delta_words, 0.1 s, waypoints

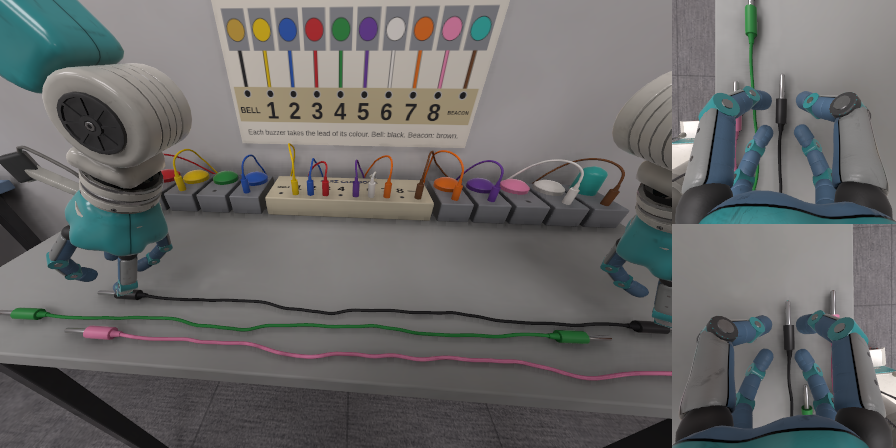R 376 219 172, 53 85 -4, -67 39 -63, 34, tips 0 -24 123, 24 0 123, 0 24 123, -24 0 123. L -278 221 218, -52 85 4, -57 -38 73, 35, tips 0 24 123, 24 0 123, 0 -24 123, -23 0 123. Base. Head 0 35. Camera 276, 0 57 82, 100 0 0

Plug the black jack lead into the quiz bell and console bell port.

R right 2 down 6 near 4 tipnear 1 ccw 1 tipright 2 close 1t500500500i501500500m500501500r499500500 L left 6 down 6 near 2 tipnear 1 cw 2 tipleft 2 open 1t500501500i500500500m500499500r501500500 E501500
